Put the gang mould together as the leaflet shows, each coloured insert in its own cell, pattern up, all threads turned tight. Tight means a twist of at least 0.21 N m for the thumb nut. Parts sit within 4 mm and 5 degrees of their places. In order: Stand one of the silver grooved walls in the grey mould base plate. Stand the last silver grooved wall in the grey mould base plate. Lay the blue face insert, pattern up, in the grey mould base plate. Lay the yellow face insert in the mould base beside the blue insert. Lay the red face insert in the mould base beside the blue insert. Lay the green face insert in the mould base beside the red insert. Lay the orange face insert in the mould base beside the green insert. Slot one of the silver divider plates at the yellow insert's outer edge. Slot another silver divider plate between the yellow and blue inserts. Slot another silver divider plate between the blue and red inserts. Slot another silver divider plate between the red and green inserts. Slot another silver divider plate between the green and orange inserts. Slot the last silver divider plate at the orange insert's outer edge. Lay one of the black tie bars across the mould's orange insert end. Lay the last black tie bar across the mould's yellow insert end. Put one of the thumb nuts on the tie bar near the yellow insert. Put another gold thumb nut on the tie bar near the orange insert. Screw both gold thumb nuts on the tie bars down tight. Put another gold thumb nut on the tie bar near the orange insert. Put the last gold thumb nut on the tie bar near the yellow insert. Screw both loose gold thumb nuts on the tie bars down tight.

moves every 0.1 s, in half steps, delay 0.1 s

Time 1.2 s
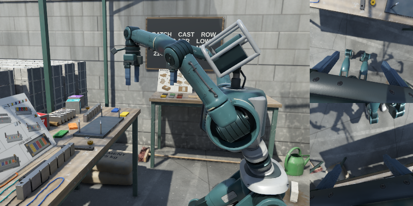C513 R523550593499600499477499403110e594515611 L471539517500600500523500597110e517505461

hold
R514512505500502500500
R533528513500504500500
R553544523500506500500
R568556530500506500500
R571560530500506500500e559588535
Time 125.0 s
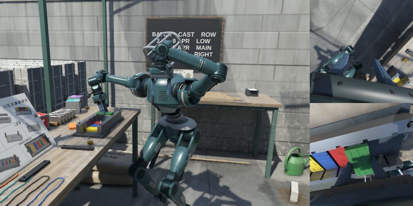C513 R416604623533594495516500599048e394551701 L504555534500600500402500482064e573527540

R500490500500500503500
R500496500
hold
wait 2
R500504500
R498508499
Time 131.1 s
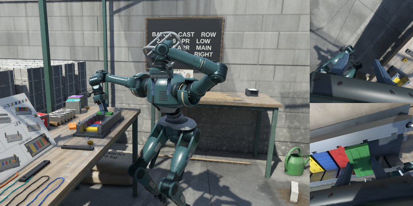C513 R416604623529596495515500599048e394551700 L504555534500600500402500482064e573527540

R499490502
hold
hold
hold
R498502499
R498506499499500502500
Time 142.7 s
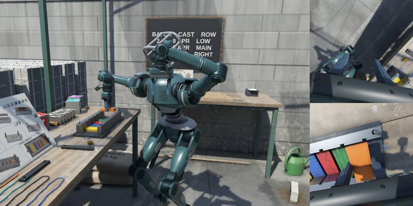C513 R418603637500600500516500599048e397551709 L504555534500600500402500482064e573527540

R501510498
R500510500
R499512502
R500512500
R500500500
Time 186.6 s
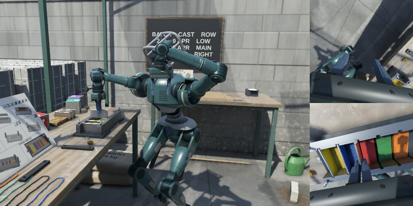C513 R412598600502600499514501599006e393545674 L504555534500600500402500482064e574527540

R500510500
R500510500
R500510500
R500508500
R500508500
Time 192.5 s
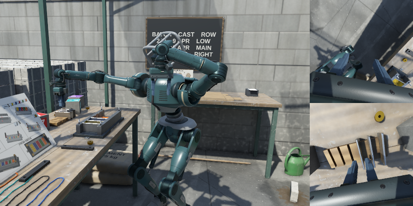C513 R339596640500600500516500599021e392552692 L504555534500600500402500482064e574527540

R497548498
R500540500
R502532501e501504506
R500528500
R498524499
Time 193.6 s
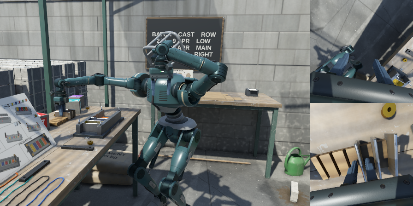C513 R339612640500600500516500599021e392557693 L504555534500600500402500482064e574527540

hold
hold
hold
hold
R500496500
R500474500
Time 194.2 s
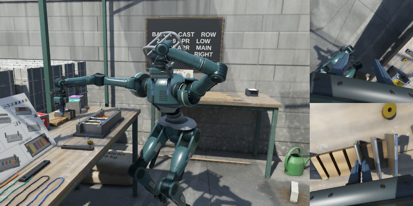C513 R339612640500600500515500599006e392557693 L504555534500600500402500482064e574527540

R501446498
R505432496
R514432495
R545448484
R578466474
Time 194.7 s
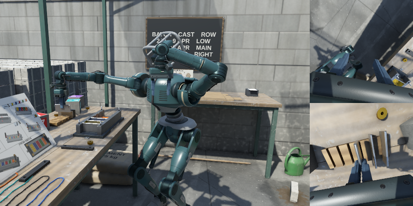C513 R341598639500600500515500599006e392553693 L504555534500600500402500482064e574527540

R593474468
R597474466500500500500
R600474466e504488511
R599474468e503484502
R599474468e502484497
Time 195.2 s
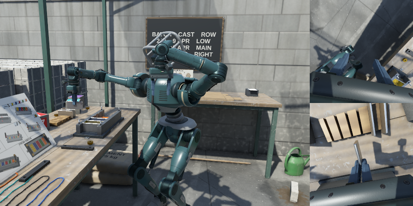C513 R367591630499600500515500599006e394551699 L504555534500600500402500482064e574527540

R600474466
R598474465
R598478465500500500500
R598484465
R598494465
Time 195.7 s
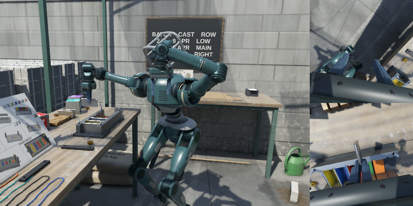C513 R394585621499600500515500599006e394546695 L504555534500600500402500482064e573527540

R593516468
R582538473e497494468
R552550482e497502478
R525550491
R508532496
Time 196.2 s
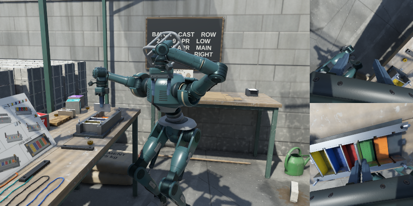C513 R414593615500600500515500599006e393544687 L504555534500600500402500482064e574527540

hold
hold
hold
R498500499
R498504499
R497508500498498499500
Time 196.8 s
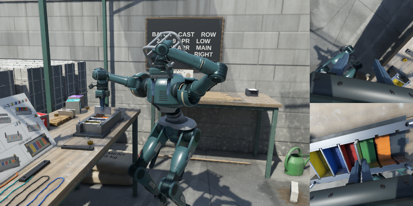C513 R414596614500600500515500599006e393546686 L504555534500600500402500482064e574527540

R499508502
R500508500
R500510500
R500510500
R500508500
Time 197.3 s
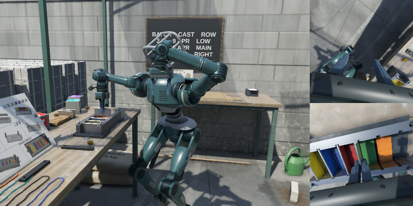C513 R414599614500600500514500599006e393547687 L504555534500600500402500482064e574527540

R500510500
R500510500
R500508500
R500508500
R500510500
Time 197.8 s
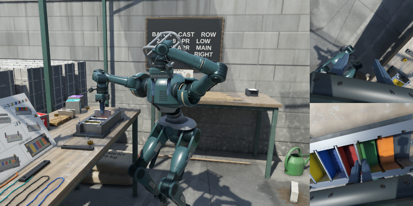C513 R414601614501600499514500599006e392548687 L504555534500600500402500482064e574527540

R500510500
R500510500
R500510500
R500508500
R500508500
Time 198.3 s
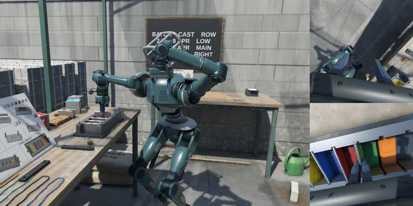C513 R414605614501600499514500599006e392550687 L504555534500600500402500482064e574527540

R500510500
R500510500
R500508500
R500508500
R500510500
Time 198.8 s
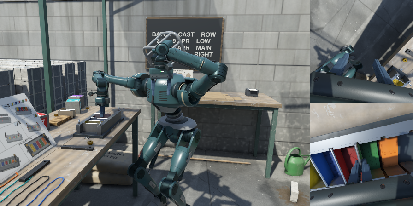C513 R414608614501600499514500599006e392551686 L504555534500600500402500482064e574527540

R500510500
R500508500
R500508500
R500510500
R500510500
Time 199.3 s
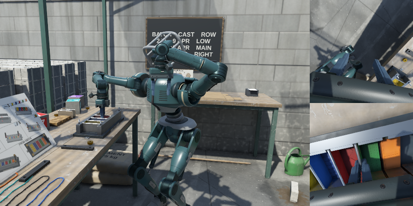C513 R414611614501600499514500599006e392552686 L504555534500600500402500482064e574527540

R500498500
hold
hold
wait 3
R500500500500500500515
hold
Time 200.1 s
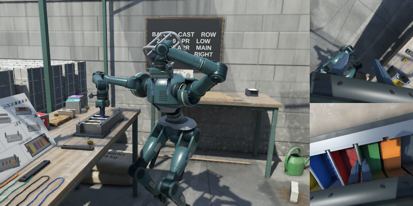C513 R414611614501600500514500599006e392552686 L504555534500600500402500482064e574527540

hold
hold
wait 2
R500498500
R500480500
R500454500
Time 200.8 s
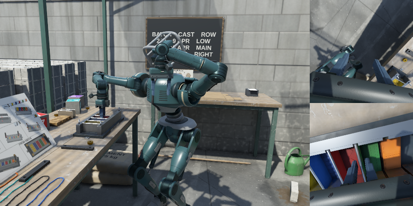C513 R414610614501600500514500599021e392552686 L504555534500600500402500482064e574527540

R479444511
R450448525
R426464536
R414482542
R407490545
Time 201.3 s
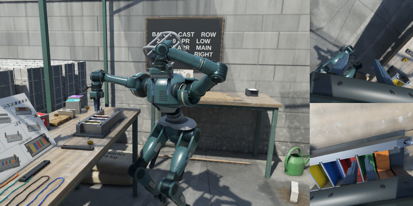C513 R399598621501600499514501599021e393551696 L504555534500600500402500482064e574527540

R406492546502502501500
R406492546
R407492545e508502529
R409494546500500500500e507496521
R407492545e505500514
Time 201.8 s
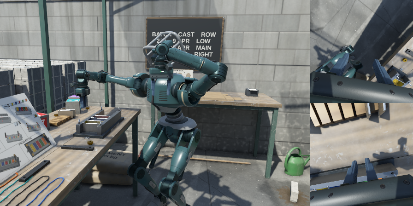C513 R376596632500600499515500599021e395553704 L504555534500600500402500482064e574527540

R407492545
R407492545
R409494546
R410496544
R426506534
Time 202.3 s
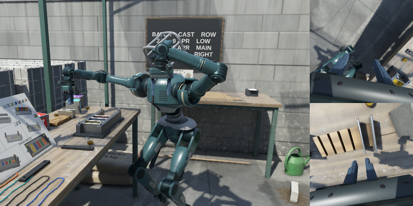C513 R348594646501600499515501599021e395553703 L504555534500600500402500482064e574527540

R447518522
R470518512
hold
hold
R501500498500502500500
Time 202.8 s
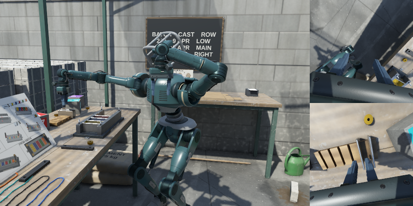C513 R340597649500600500515500599021e394554701 L504555534500600500402500482064e574527540

hold
R500508500
R498528499
R498544499
R498546499
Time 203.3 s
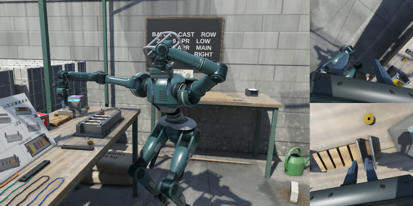C513 R340601649500600500516500599021e394554701 L504555534500600500402500482064e574527540

R500538500
R500532500
R500528500
R500524500
R500520500
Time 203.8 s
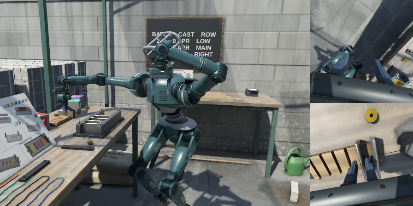C513 R340611649500600500516500599021e394558702 L504555534500600500402500482064e574527540

R500512500
hold
hold
R500500500500500500480
hold
hold
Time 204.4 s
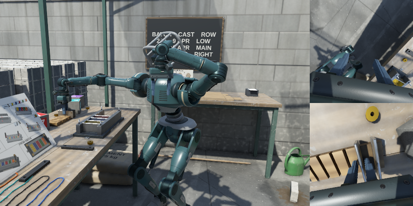C513 R340612649500600500516500599014e394558702 L504555534500600500402500482064e574527540

hold
hold
hold
R500492500
R500466500
R501442498e499476494
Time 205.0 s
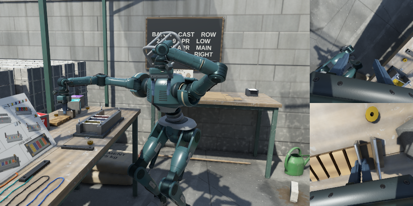C513 R340611649500600500516500599006e394558702 L503555534500600500402500482064e574527540

R506430495500498500500
R520432490500494500500
R550446475502484501500
R576460460502476501500
R590464453500472500500
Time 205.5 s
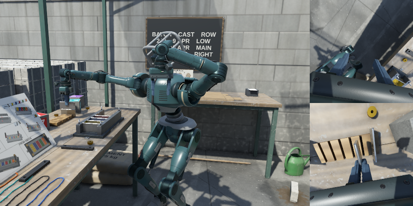C513 R348595645499600500507500600006e394553702 L504555534500600500402500482064e574527540

R592462453498472499500
R591462454498472499500
R592464453501472498500
R592464453501472498500e497480478
R591464451500472500500e498474476
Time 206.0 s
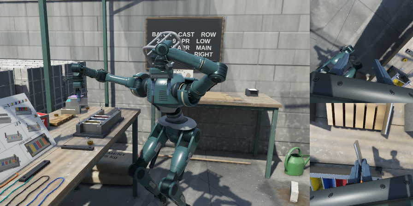C513 R373585632500600500481499598006e395551702 L504555534500600500402500482064e574527540

R592464453500472500500e498476470
R594464451498472499500e498474460
R591464451500472497500e499472456
R584466457501474498500e501468453
R567472466500480500500e502476461
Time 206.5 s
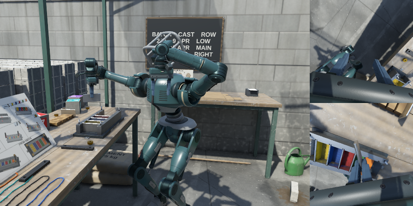C513 R398576620500600500456500590006e394544693 L504555534500600500402500482064e574527540

R547480476500486500500
R521490489
R505496496498498499500
hold
hold
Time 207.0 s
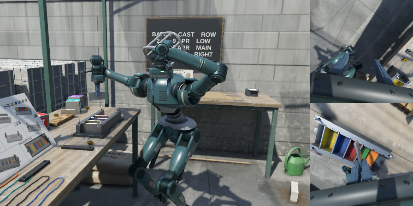C513 R406573616500600500448500586006e395540686 L504555534500600500402500482064e574527540

B500500499
B501500492
B503501480
B505501467
B507501456
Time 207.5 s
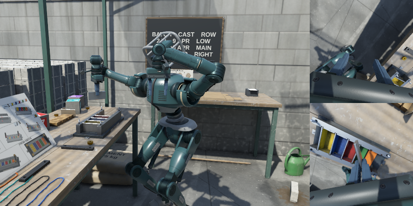C513 R404573619500600500452500588006e395540689 L498555534500600500401500486064e570527538

B509502446
B510502438
B510502431
B511502427
B512502425
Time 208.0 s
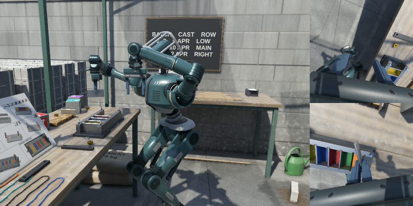C513 R397573642500600500473500596006e403540711 L469555537500600500400500509064e542527526

B512502424
B511502427
B510502431
B510501437
B509501445
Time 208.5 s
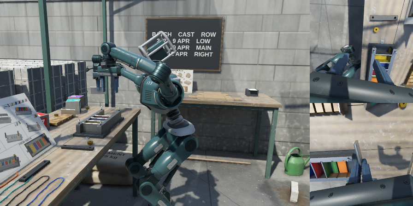C513 R395573671500600500500500600006e420540736 L436555551500600500407500536064e502527519

B507501454
B505501466
B503501478
B502501490
hold
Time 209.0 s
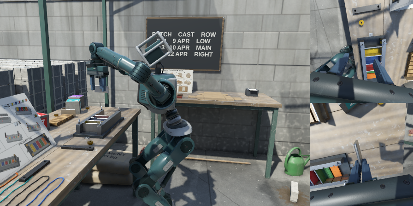C513 R397573686500600500514500599006e433540748 L421555561500600500413500548064e479527521

hold
hold
hold
hold
R508504476
R516512449
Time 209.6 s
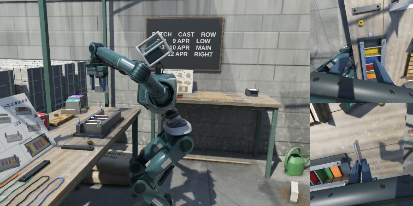C513 R397573685500600500514500599006e433540748 L421555560500600500412500548064e479527521

R525518426
R528522415
R529522411500502500500
R530522409
R531522408e469484433
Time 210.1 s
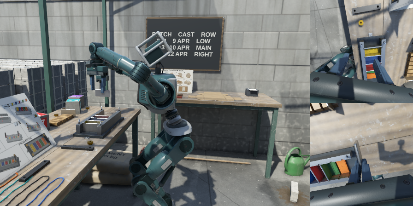C513 R403578666500600500515500599006e425538736 L421555560500600500412500548064e479527521

R530522409e472484428
R530522409e475488425
R530524409
R530530412499502502500
R527536420
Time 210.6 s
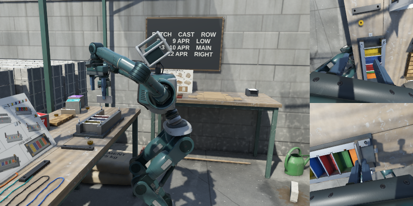C513 R412585641500600500515500599006e417534716 L421555560500600500412500548064e479527521

R517540445
R510538470
R503522490
R501506498
hold
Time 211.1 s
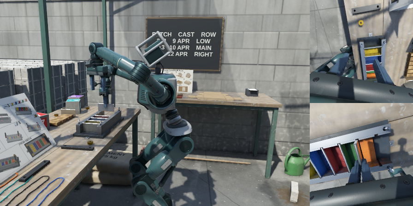C513 R416594628500600500516500599006e414537703 L421555560500600500413500548064e479527521

hold
hold
R497502500
R497508500500498497500
R497510500
R499510502
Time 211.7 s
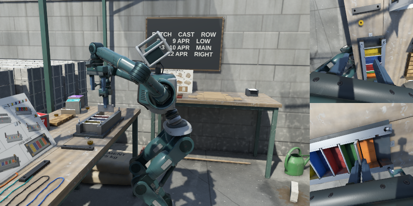C513 R416596628501600500515500599006e414538703 L421555560500600500413500548064e479527521

R500508500
R500508500
R501508498
R500510500
R500510500
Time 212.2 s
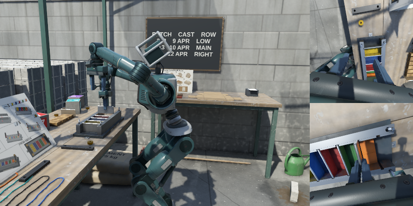C513 R416599628501600500515500599006e413540703 L421555560500600500412500548064e479527521

R500510500
R500510500
R500510500
R500508500
R500508500
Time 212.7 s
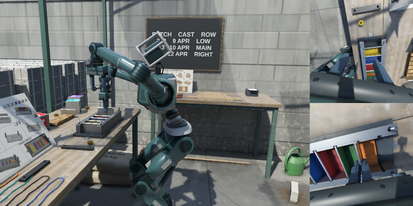C513 R416602628501600500515500599006e413541703 L421555560500600500413500548064e479527521

R500510500
R500508500
R500508500
R500508500
R500510500
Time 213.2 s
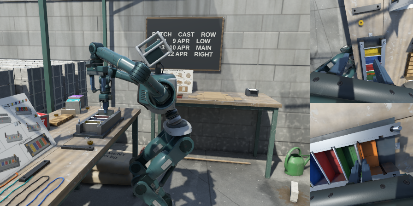C513 R416605628501600500515500599006e412542703 L421555560500600500413500548064e479527521

R500510500
R500510500
R500508500
R500508500
R500508500
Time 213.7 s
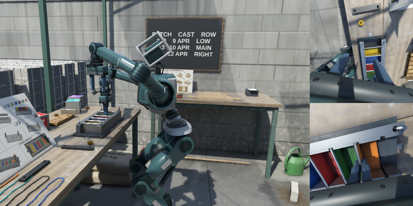C513 R416607628501600500515500599006e412544703 L421555560500600500413500548064e479527521

R500510500
R500510500
R500508500
R500508500
R500510500
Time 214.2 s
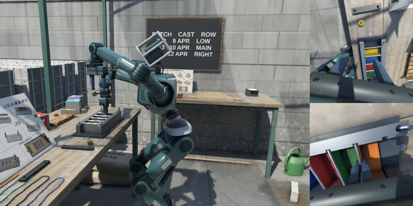C513 R416610628501600500515500599006e411545703 L421555560500600500413500548064e479527521

R500510500
R500498500
hold
hold
hold
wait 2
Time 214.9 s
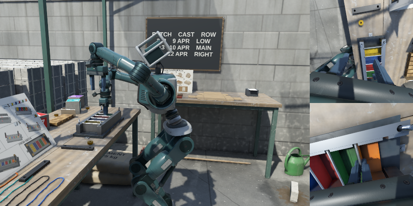C513 R416611628501600500515500599006e411545703 L421555560500600500412500548064e479527521

R500500500500500500515
hold
hold
hold
hold
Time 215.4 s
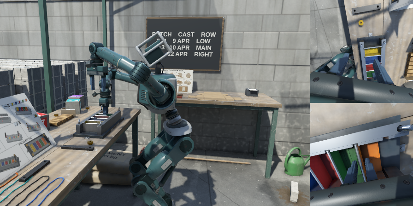C513 R416611628501600500515500599021e411545703 L421555560500600500413500548064e479527521

hold
R500494500
R500472500
R497448500
R481430508499500502500
R458426518499500504500
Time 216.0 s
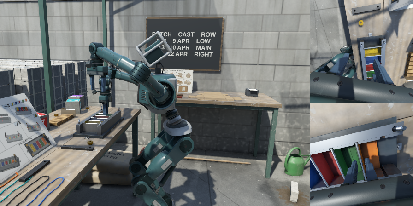C513 R416605628501600500515500599021e412543703 L421555560500600500413500548064e479527521

R432444529501500506500
R415466535502500507500
R404486539501500508500
R400496541503500510500
R403502541503500510500
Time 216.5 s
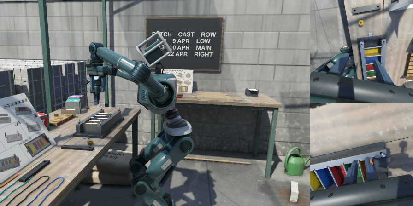C513 R394592637495600500515501599021e414540711 L421555560500600500413500548064e479527521

R403502541501500508500
R401502540501500508500
R401502540503502510500
R401502540501502511500
R401502540500500510500
